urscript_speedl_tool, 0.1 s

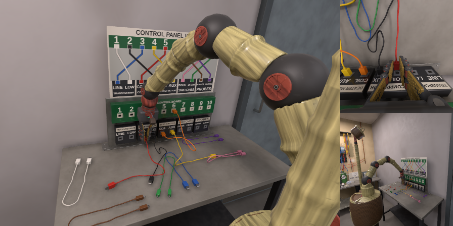R -86 527 872, -8 98 18, -92 0 -40, 18. Base. Camera 612, 3 40 92, 100 -8 0

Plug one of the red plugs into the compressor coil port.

speedl(in_tool([-0.008, 0.007, 0.003, -0.02, 0.07, -0.04]), a=5)
rq_move(255)
set_base([0.000, 0.000, 0.00])
